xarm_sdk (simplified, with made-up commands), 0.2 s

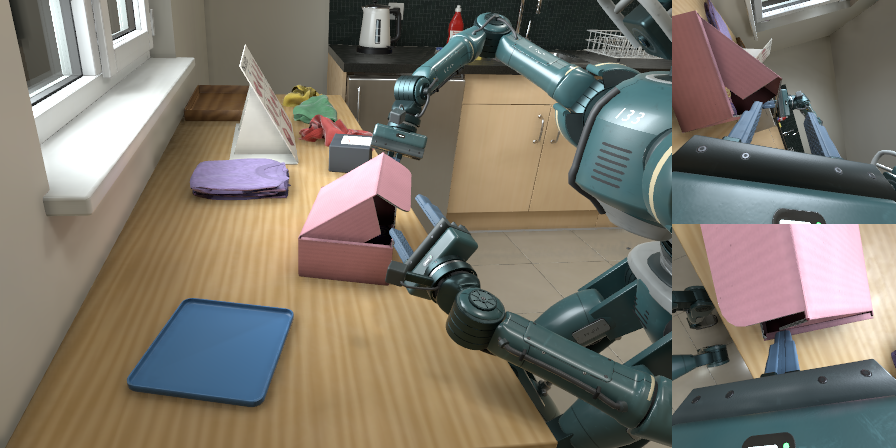R 483 -124 85, 19 42 -89, 98 -5 19, 0. L 452 164 146, 37 -91 21, -50 0 87, 60. Base. Camera 521 907 488, 6 -90 -43, -100 -8 4
right.set_servo_cartesian([483.5, -123.8, 85.3, 167.9, -24.8, 92.1])
right.set_gripper_position(0)
left.set_servo_cartesian([451.8, 163.8, 145.6, 76.1, -26.9, 28.3])
left.set_gripper_position(461)
base.move(0.0, 0.0, 0.0)

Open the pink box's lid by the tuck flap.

right.set_servo_cartesian([483.4, -125.0, 70.7, 168.7, -23.6, 91.7])
right.set_gripper_position(2)
left.set_servo_cartesian([454.2, 164.7, 140.9, 76.0, -23.9, 28.9])
